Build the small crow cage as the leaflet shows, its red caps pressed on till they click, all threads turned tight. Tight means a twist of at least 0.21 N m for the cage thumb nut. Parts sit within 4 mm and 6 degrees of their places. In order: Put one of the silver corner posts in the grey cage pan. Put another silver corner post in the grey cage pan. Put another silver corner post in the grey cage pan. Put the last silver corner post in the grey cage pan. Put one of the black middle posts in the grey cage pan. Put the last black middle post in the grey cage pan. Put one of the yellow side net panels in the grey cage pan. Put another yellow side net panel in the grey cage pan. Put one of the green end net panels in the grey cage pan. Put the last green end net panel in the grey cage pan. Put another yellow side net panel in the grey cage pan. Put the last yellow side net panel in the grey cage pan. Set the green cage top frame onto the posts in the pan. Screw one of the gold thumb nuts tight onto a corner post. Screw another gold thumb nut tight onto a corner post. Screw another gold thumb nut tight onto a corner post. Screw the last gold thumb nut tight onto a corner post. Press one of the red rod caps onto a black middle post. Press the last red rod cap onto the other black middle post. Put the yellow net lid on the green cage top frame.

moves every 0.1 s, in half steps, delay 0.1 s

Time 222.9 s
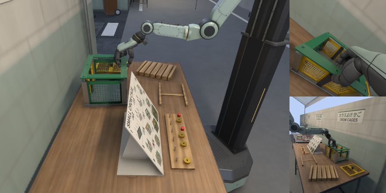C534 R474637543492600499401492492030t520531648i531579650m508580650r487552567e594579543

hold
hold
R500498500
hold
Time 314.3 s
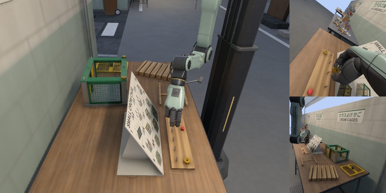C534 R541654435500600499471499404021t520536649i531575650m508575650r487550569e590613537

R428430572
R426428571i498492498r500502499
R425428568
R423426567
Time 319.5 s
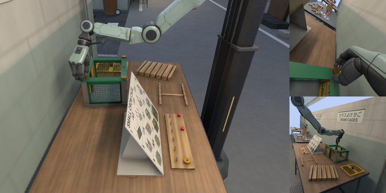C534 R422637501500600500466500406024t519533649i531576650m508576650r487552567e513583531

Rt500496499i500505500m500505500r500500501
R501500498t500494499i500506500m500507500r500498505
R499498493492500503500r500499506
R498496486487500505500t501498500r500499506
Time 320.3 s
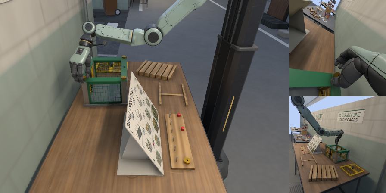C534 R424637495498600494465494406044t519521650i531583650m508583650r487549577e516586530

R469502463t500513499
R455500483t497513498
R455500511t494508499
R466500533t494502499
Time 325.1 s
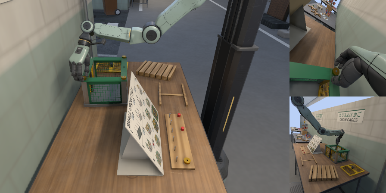C534 R422637501499600499465499406039t519526649i531584650m508583650r487548580e514583531

R499500502t500503500
hold
Rt499503500
Rt500501500
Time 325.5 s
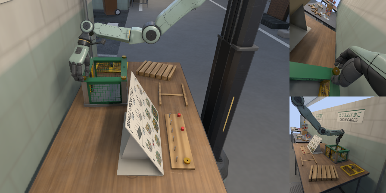C534 R422637501500600500465500406036t520528649i531584650m508583650r487548580e514583531

hold
hold
hold
R498498495494500504500
R498496486488500506500
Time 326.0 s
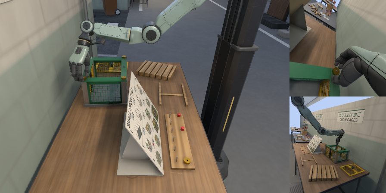C534 R422637501500600500465500406036t520529649i531584650m508583650r487548580e513583531

R510498476
R518500467
R510500456
R490502451t502508499
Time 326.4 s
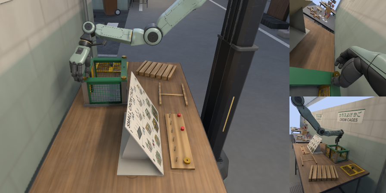C534 R424636497498600495465494406042t518522650i531584650m508583650r487548580e516586530

R470502461t500511498
R456500481t497512498
R455500510t494507498
R466500533t495502499
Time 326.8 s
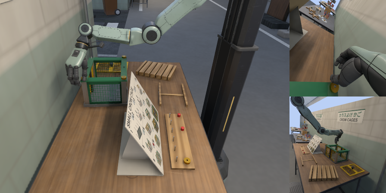C534 R419637489498600495465495406033t523531648i531584650m508583650r487548580e512581526

R489498546t498497501
R510496547t499495501
R534500541t501492502
R547502527t502492502
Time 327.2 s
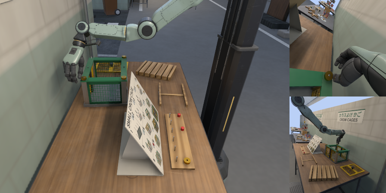C534 R416636497498600495465494406030t517535647i531584650m508583650r487548580e509578530

R537506511506500496500t504493501
R513502500512500494500t502498500
R500502496t501500500
R496502498503500499500t500502500
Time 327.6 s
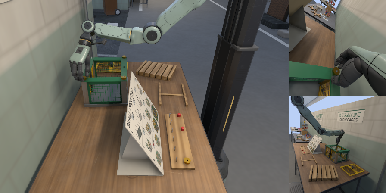C534 R422637501499600499465499406038t519526649i531584650m508583650r487548580e514584531

hold
hold
Rt500501500
R501500498
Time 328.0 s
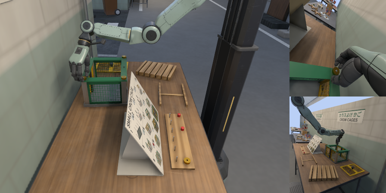C534 R422637501500600500465500406036t520528649i531584650m508583650r487548580e514583531

hold
hold
hold
R498498495495500502500
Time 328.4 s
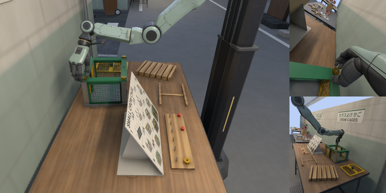C534 R422637501500600500465500406036t520529649i531584650m508583650r487548580e514584531

R498496486489500504500
R510498476
R518500467497500501500
R508500455
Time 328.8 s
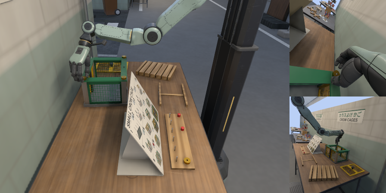C534 R423637497498600495465495406041t519524649i531584650m508583650r487548580e515585531

R490500451t501508499
R470502457t502513498
R452502470t497516498
R444500502t493516497
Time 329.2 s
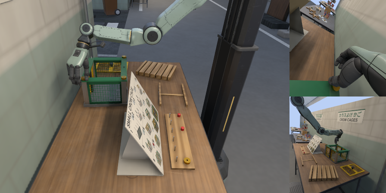C534 R421637489499600495465495406040t527524649i531584650m508583650r487548580e514583527

R454500535t494506499
R484498557t499497501
R516496559t500494501
R542498542
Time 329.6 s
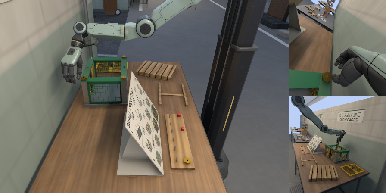C534 R414637497498600495465495406032t519532648i531584650m508583650r487548580e506575529

R553500519
R536504504506500496500
R512504497512500494500
hold
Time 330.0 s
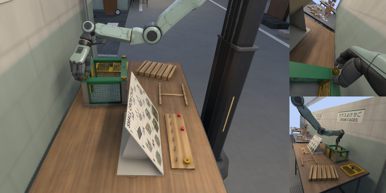C534 R422637501499600497465497406036t519529648i531584650m508583650r487548580e515584532

hold
R500500500501500498500
hold
hold
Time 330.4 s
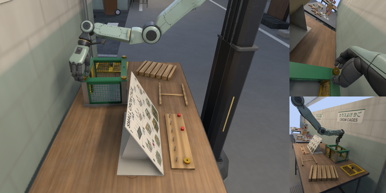C534 R422637501500600500465500406036t519529648i531584650m508583650r487548580e514583531

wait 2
Rt500503500i500497500m500496500
Rt500505500i500495500m500495500
Rm500495500
Rt500504500i500495500m500494500
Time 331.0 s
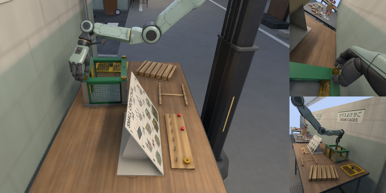C534 R422637501500600500465500406029t519532648i531580650m508579650r487548580e514583531

Rt500499500i500495500m500495500
Ri500495500m500494500
Ri500495500m500499500
Rt501505499i500498499m500497498
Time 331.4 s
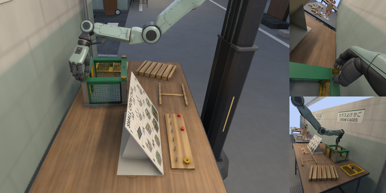C534 R422637501500600500465500406024t519531649i531575650m508574651r487548580e514583531

Rt502515497i499495498m500494497r500501497
Rt502523494i498491497m499490496r500500496
R502500501500508500500i498490497m499490496
R500500500500524500500t502521494i498489497m499489496r500500497
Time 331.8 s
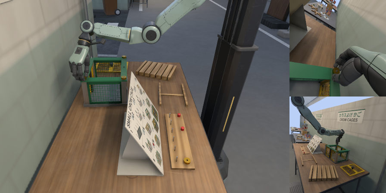C534 R422637501501600500464500407021t519535648i531574650m508574650r487549577e514583531

R500500500501542503500t503521494i498488496m500488495r500500497
R500500500501554503500t504523493m500487495r500500497
R500500500500560500500t505524493i498488496r500501497
R500500500500562500500m499486494r500501497
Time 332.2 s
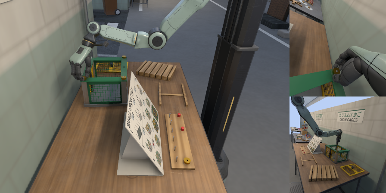C534 R422637501500600500436500423020t517535648i530573650m508574650r487549573e522591529

R500500500500560500500r500501497
R500500500500560500500
R499500502502562501500r500501497
R498500504502562501500t508525493i498490497
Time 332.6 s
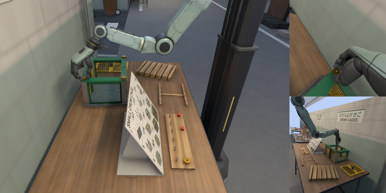C534 R422637500500600500408500460020t515534648i530572649m508575650r487550570e531597526

R497500505500562500500
R499500506500562500500t510525492r500501499
R499500506500564500500
R499500506501564498500
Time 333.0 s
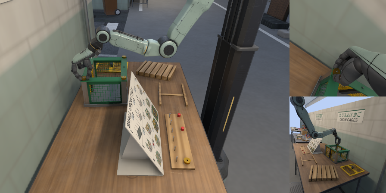C534 R422637500500600499400500506019t516535648i531571649m508575650r487551567e535599521

R500500504503562499500
R500500504503562499500
R500500504501560498500t512524492m499485493
R501500507501554498500
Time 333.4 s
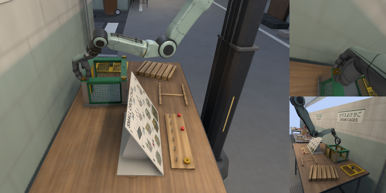C534 R422637500499600500413500549018t513536648i531571649m508575650r487551567e532597515

R501500507501540498500
R504500506501520498500t515525492
R504500506501508498500
hold
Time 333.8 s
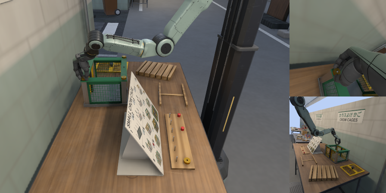C534 R422637500499600500426499567018t513535648i531570649m508575650r487551567e528593511

Rt517525492m499484493
hold
hold
hold
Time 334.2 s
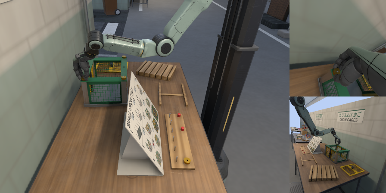C534 R422637500499600500426499567018t514535648i531570649m508575650r487551567e528593511

R504500506500518496500
R504500506500534496500t517526492
R502502505499544497500
R504500506499548497500
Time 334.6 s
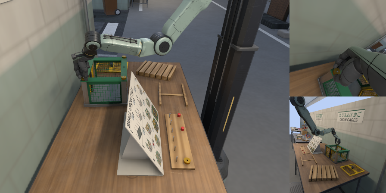C534 R421637501500600500437500578019t515535648i531570649m508575650r487551567e526591509

R505500507502546496500
R508500506502540496500t501522493i498492497m499481492
R512500503499524497500t488513496i499493497m499485494
Rt488508498
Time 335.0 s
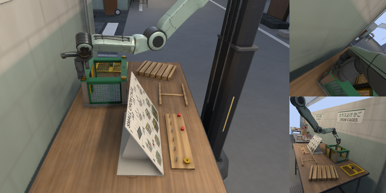C534 R420637502499600500463500593000t534553643i529566648m508571649r487551567e518583505

R515502496t488509497i499493498m499487495
Ri499492498
Rt489509496m499485494
R515504496t489510496i499491497
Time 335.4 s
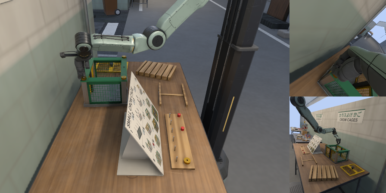C534 R420637502499600500465500594000t534553644i529566649m508571650r487551567e517582505

Ri499490496
Rm500485493
hold
R514504498
Rt492510497i498490497
Rt493502499i499497498m499492495r500499503
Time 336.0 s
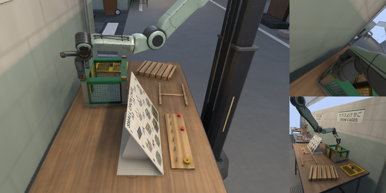C534 R420636502499600500465500594000t534553644i530566649m509570651r487551567e517582505

R513502495t491486503i500509500m499504498r500498506
Rt489476504i501515501m500513499r500500509
Rt488472505i501514501m499514500r500500508
R513506495500498496500t486469506i501510501r500499506
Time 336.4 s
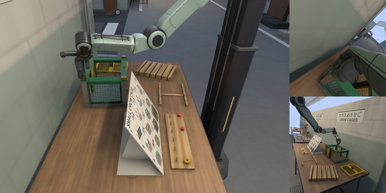C534 R420636502499600500465500594004t534551644i530574649m508575649r487550573e517582505

R514508494500494496500t484470504i500505500m500503500r500498504
R504506495500474496500t488488500
R499504497500452496500t497503499
R499504502501436498500t502509500
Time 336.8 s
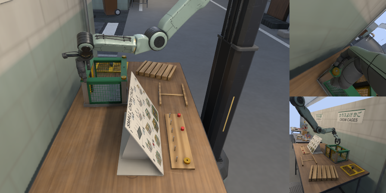C534 R422637501501600500457501590047t517518649i531584650m508585650r487548580e519584505

R500500500500428500500
R503500499500426500500
R502500501500428500500t501502500
R500500500499430502500
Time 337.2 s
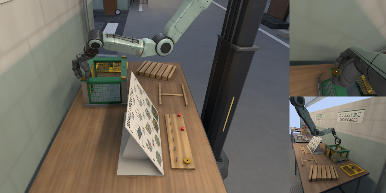C534 R422637501502600502418501557038t519527649i531584650m508584650r487548580e529594512

R498500499497432501500
R500500500498434499500
R502500501498440499500
R500500500497452501500
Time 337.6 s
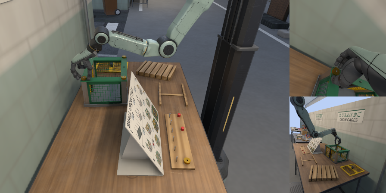C534 R422637501501600503400501508037t519528649i531584650m508584650r487548580e534598519

R498500499497474501500
hold
R500500500
hold
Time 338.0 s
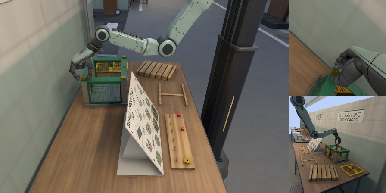C534 R422637501500600502401501485037t519528649i531584650m508584650r487548580e534599522

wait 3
Rt500503500i500498500m500498500
Rt500505500i500496500m500495500
Rt500505500
Rt500505500i500496500m500495500
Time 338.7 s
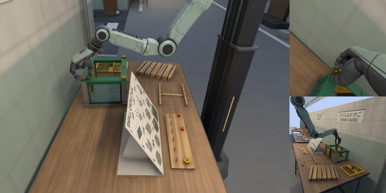C534 R422637501500600502401501486033t520530649i531582650m508582650r487548580e534599522

Rt500504500i500496500m500495500
Rt500499500i500496500m500495500
Ri500496500m500495500
Ri500496500m500495500
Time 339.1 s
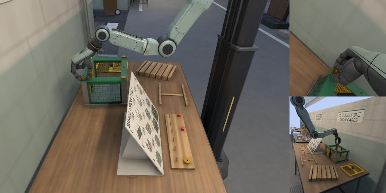C534 R422637501500600502401501486025t520533649i531577650m508576650r487548580e534599522

Ri500495500m500498500
Rt501509498i499498499m500498498r500500499
Rt501517496i499495498m499494497r500500496
Rt502522494i498492497m499491496
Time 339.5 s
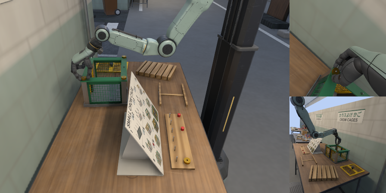C534 R422637501500600502401501486023t520532649i531575650m508573650r487548580e534599522

R500500500500506500500t501517495i499492497m499493497r500500496
R500500500497524501500t502517495i499491497m500492497r500500497
R500500500497540501500r500500497
R500500500498552499500r500500497
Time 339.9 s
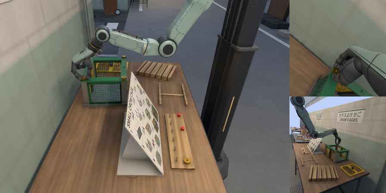C534 R422637501500600501400500494020t518535648i531575649m508573649r487548575e534599521

R500500500500558500500t505520494m499490496r500501497
R500500500500560500500t507522494i498491497m499488495r500501497
R500500500500558500500t510524493i498490497m499487494r500501497
R499498497503552499500t512524493r500501497
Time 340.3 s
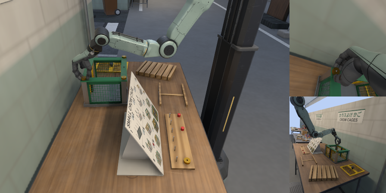C534 R422637501500600499406501535019t513536648i531573649m508573649r487549571e533598516

R499498497503540499500t514524493m499489495
Ri497489496r500502499
R498498499500506500500t517524493r500502499
hold
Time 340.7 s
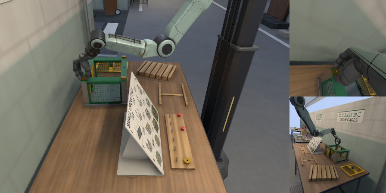C534 R422637501500600500419500559018t514536648i532573649m507573649r487551568e530595512

hold
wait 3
Rt507515496i498494498m500493497
R500496500t501503500i500499500m500499500
Rt500499500i500501500m500501500
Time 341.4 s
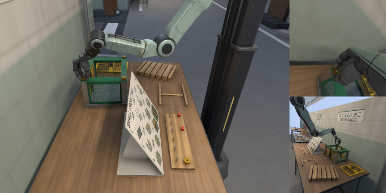C534 R422637501500600500419500559019t517535648i531573649m507573649r487552567e530595512

hold
Rt501500500i500501500
R500498500t501500500i500501500m500501500
R503490499t501497500i500504500m500504500
R506480496t502493500i499509500m500511500r500498505
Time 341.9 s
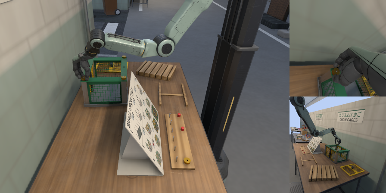C534 R422637501500600500420500560023t517533649i532575649m507575650r487552567e529594512

R519466485500494500500i499509501r500499506
R537454469500488500500t502496500m501507500r500499506
R561450452500480500500i500503500m501502500r500499506
R579454438501474498500t501500500r500498505
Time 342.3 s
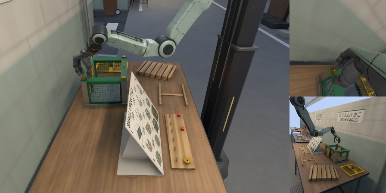C534 R426629497500600500417500556040t519526649i531584650m507585650r487551573e532596511

R590456428501472498500i500501500r500498505
R594458425499470497500
R595462424499470497500
R595464424499470497500
